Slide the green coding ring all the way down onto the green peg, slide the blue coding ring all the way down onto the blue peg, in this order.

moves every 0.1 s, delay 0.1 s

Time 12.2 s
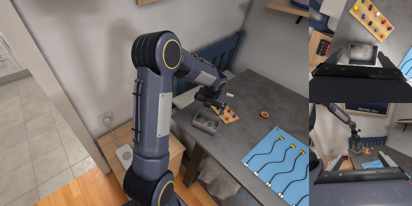C547 R601609261476507597596487525110e571542174 L563648379517596521584497446110e493546329

L501506499497500502460
L501506499497500502500
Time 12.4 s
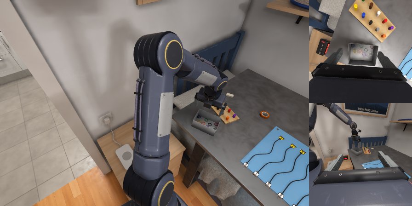C547 R601609261476507597596487525110e571542174 L563649379515597519584497446110e494546330

L501506499498500503460
L501506499498501503460
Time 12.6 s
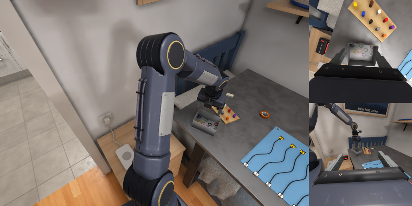C547 R601609261476507597596487525110e571542174 L564651379513598517584498446083e496548331

L501506499497501502460
L501506499497500502461
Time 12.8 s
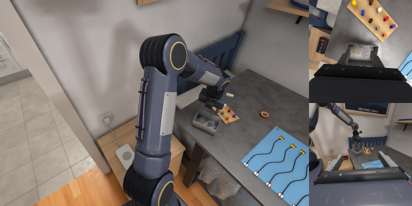C547 R601609261476507597596487525110e571542174 L564652379511598515584499446054e497549332

L501505499497500502500
L501505499497500502500
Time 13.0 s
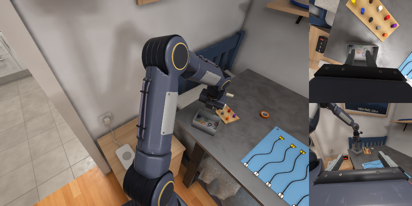C547 R601609261476507597596487525110e571542174 L565653379509599512584499446022e499550334

L500506499498500502500
L501506499498500502500
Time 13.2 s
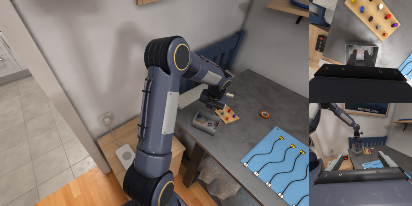C547 R601609261476507597596487525110e571542174 L565654379508599511584499446022e500551335

L501507499497500502500
L501508500498500502500
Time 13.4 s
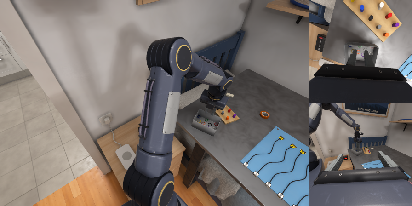C547 R601609261476507597596487525110e571542174 L566656379506599509584500446022e501552336

L500514500
L500520500
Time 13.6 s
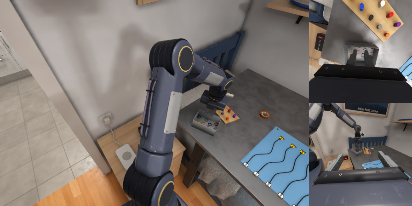C547 R601609261476507597596487525110e571542174 L566658379505600508584500446022e503554337

L499520501500500500500
L499515501
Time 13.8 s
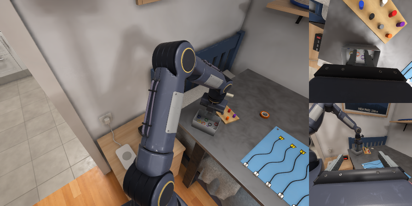C547 R601609261476507597596487525110e571542174 L567663379505600507584500446022e505556340

L499509500
L499504499
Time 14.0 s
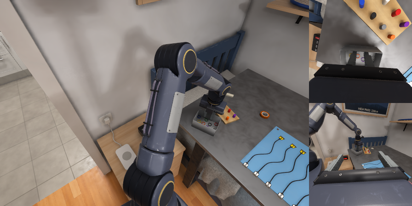C547 R601609261476507597596487525110e571542174 L567665380505600507584500446022e506557340

L499502499
hold
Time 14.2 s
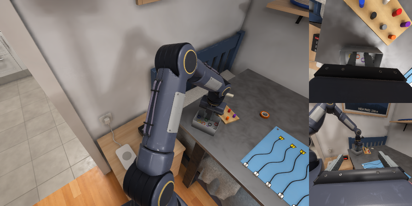C547 R601609261476507597596487525110e571542174 L567666380505600507584500446022e506558340

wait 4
L498500499
L497500499
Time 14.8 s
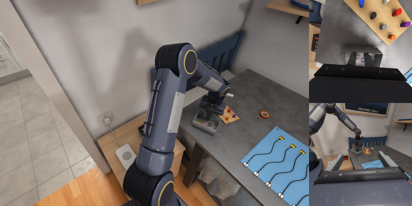C547 R601609261476507597596487525110e571542174 L567666380505600507584500446022e506558340

hold
L498500499
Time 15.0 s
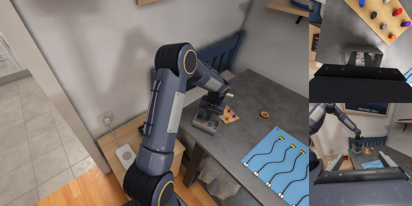C547 R601609261476507597596487525110e571542174 L567666380505600507584500446022e506558340

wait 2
L498501499
L498503499
L498505500
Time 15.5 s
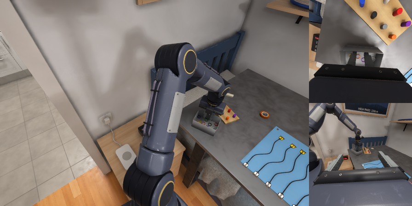C547 R601609261476507597596487525110e571542174 L567666379505600507584500446022e506558340

L499506500
L498506500
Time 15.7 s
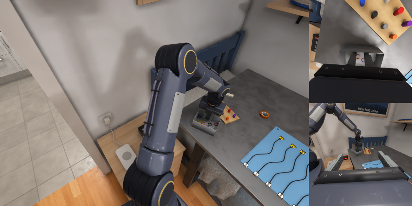C547 R601609261476507597596487525110e571542174 L566667380505600507584500446022e506558341

L498505500
L498505500
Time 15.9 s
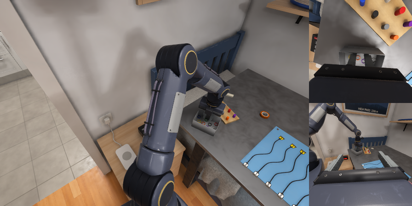C547 R601609261476507597596487525110e571542174 L566668380505600507584500446022e507559341

L498505501
L497505500
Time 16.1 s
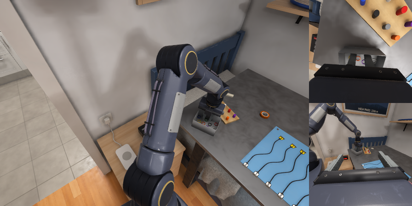C547 R601609261476507597596487525110e571542174 L566669380505600507584500446022e507559342

L498505500
L498506499
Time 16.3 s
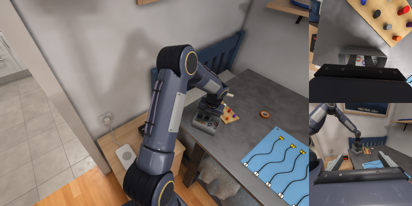C547 R601609261476507597596487525110e571542174 L566671380505600507584500446022e508560342

L499506499
L499504499
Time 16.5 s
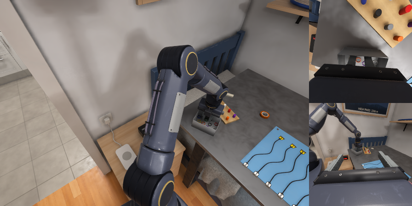C547 R601609261476507597596487525110e571542174 L566672380505600507584500446022e508560342

hold
R498501499 L498500498
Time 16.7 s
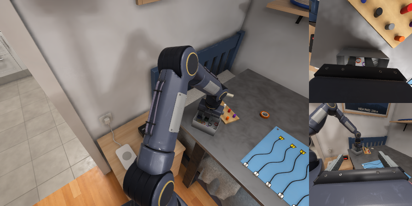C547 R601609261476507597596487525110e571542174 L566673380505600507584500446022e508561343

L498500499
hold
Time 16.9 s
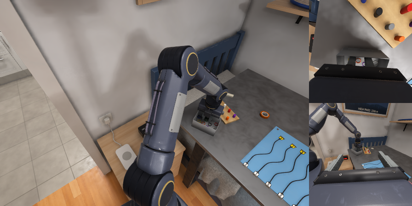C547 R601609261476507597596487525110e571542174 L566672380505600507584500446022e508561342

hold
hold
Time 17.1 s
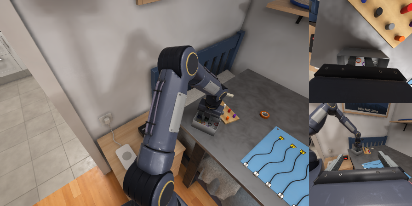C547 R601609261476507597596487525110e571542174 L566672380505600507584500446022e508561343

hold
L499501499500500500493
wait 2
L498500500500500500493
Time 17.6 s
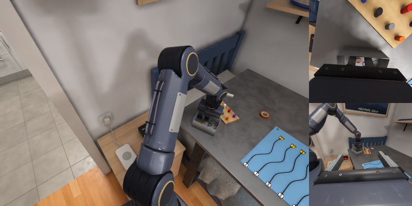C547 R601609261476507597596487525110e571542174 L566673380505600507584500446018e508561343

R499500499
hold
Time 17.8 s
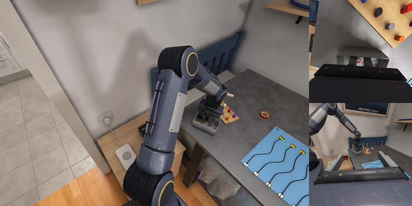C547 R601609261476507597596487525110e571542174 L566672380504600507584500446018e508561343

L499498499500500500504
L498488498
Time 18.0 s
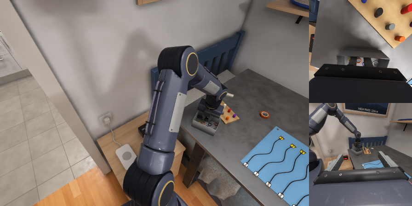C547 R601609261476507597596487525110e571542174 L566672380504600507584500446018e508561343

L498476498
L498466497
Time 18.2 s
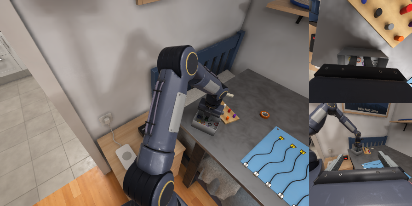C547 R601609261476507597596487525110e571542174 L566670380504600507584500446018e507560342

L497459497
L497457496
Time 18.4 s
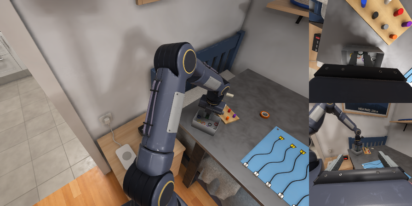C547 R601609261476507597596487525110e571542174 L566663380504600507584500446018e505556339

L498458498
L505464509501500499500
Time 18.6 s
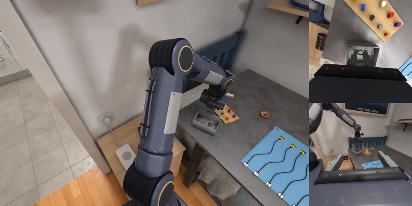C547 R601609261476507597596487525110e571542174 L565651379505600507584500446018e500550334

L512474522502500498500
L519487534503500497500
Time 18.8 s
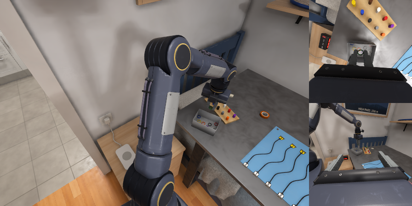C547 R601609261476507597596487525110e571542174 L567645381505600508584500446018e500550334

L524497542505500497500
L526503545505500497500
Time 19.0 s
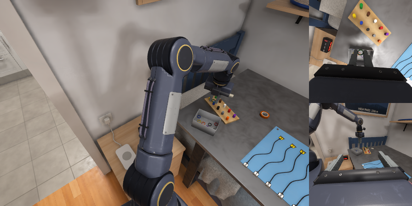C547 R601609261476507597596487525110e571542174 L571641388507599510584499446018e503553336

L527504545505500496500
L523508541505500496500
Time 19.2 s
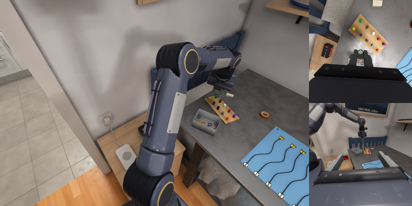C547 R601609261476507597596487525110e571542174 L577641399509599513584500446018e509558340

L519512535506500496500
L515519527
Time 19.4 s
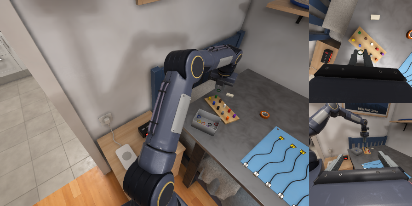C547 R601609261476507597596487525110e571542174 L584643410512598517584499446018e516568346

L510525519
L505531510
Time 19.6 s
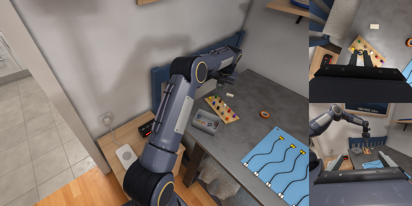C547 R601609261476507597596487525110e571542174 L587646415513597519584499446018e519572347

L502532504500500500500
L500527501
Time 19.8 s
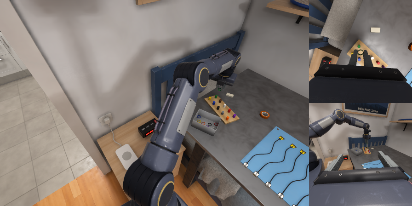C547 R601609261476507597596487525110e571542174 L589655418513597519584499446018e523580350

L498520499
L497513496
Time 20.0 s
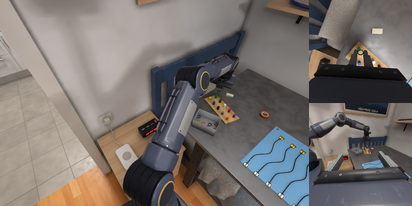C547 R600609261476507597596487525110e571542174 L590658419513597519584499446018e523582351

L497509493
hold
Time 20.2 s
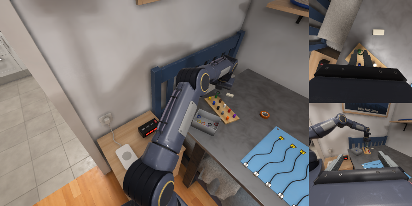C547 R600609261476507597596487525110e571542174 L590660420514597520584499446018e524584351

hold
hold
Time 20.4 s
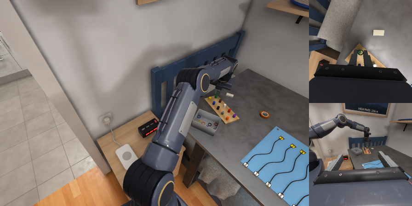C547 R601609261476507597596487525110e571542174 L590661421514597520584499446018e524584351

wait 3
L495506491
L496507490
hold
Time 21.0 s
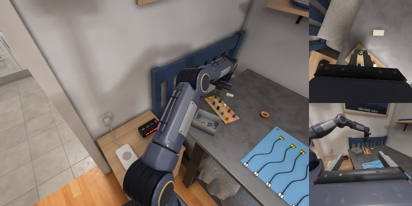C547 R601609261476507597596487525110e571542174 L590661421514597520584499446018e524584351

L496506491
hold
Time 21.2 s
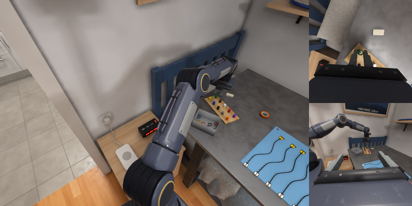C547 R601609261476507597596487525110e571542174 L590661420514597520584499446018e524584351

hold
hold
L494505492
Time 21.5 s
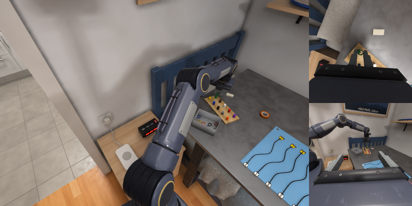C547 R600609261476507597596487525110e571542174 L590661420514597520584499446018e524584351

L492506493
L491506493
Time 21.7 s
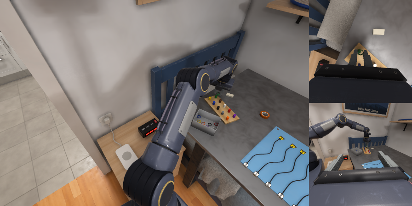C547 R600609261476507597596487525110e571542174 L590661420514597520584499446018e524583351

L493508493
L495508493
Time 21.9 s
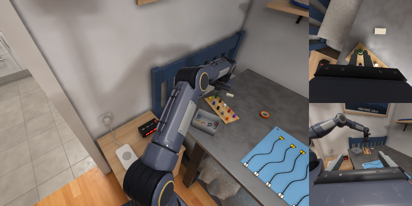C547 R601609261476507597596487525110e571542174 L589662420514597520584499446018e523583351

L496509493
L496508494
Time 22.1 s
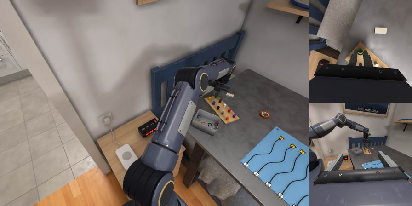C547 R601609261476507597596487525110e571542174 L589663420514597519584499446018e523583351

L497509494
L497509495
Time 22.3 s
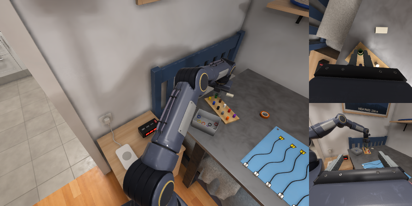C547 R601609261476507597596487525110e571542174 L589665420514597519584499446018e523584352

L496508495
L496507494
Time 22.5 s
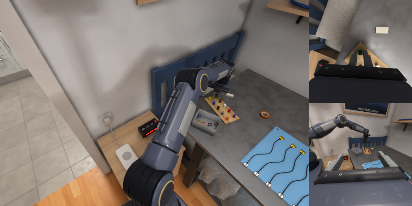C547 R601609261476507597596487525110e571542174 L589666420514597519584499446018e523584352

L497507494
L497508494
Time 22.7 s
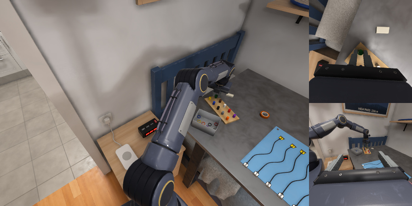C547 R601609261476507597596487525110e571542174 L589666420514597519584499446018e523585352

L496508494
L496508494
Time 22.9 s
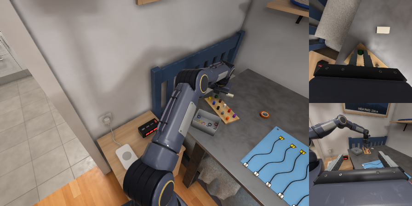C547 R601609261476507597596487525110e571542174 L589668420514597519584499446018e523585352

L496508493
L497508493
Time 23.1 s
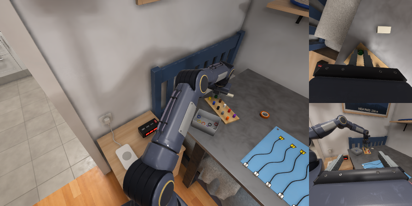C547 R601609261476507597596487525110e571542174 L589669420514597519584499446018e524586352

L497506494
R498501499 L496502495500500500500
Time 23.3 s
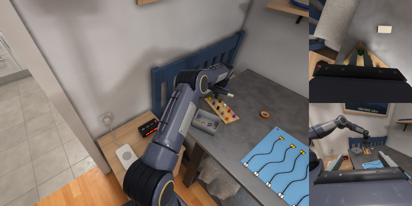C547 R601609261476507597596487525110e571542174 L589669420514597519584499446018e524586352

L496502494
hold
